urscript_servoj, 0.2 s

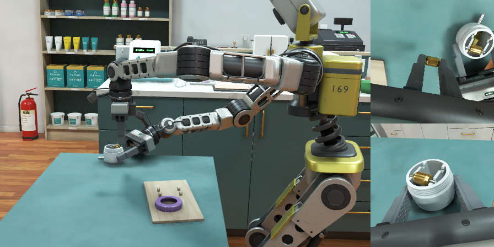R joints 42 -9 -45 49 -122 18 -37, 613 161 24, 61 73 -31, 76 -65 0, 64. L joints 98 32 -110 66 -77 79 49, 561 231 102, -1 -1 -100, 30 -95 0, 22. Torso joints 356. Base. Camera 55 1449 493, 24 -94 -25, -97 -25 3
servoj([0.7358, -0.1504, -0.7777, 0.8638, -2.1220, 0.3224, -0.6480]) # right
rq_move(107) # right
servoj([1.7147, 0.5576, -1.9141, 1.1495, -1.3376, 1.3843, 0.8557]) # left
rq_move(204) # left
set_torso([0.356])
set_base([0.000, 0.000, 0.0000])

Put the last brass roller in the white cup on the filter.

rq_move(130) # right
servoj([1.6622, 0.3478, -1.8852, 0.8384, -1.3153, 1.4248, 0.7396]) # left
rq_move(255) # left
set_base([0.000, 0.000, -0.0004])
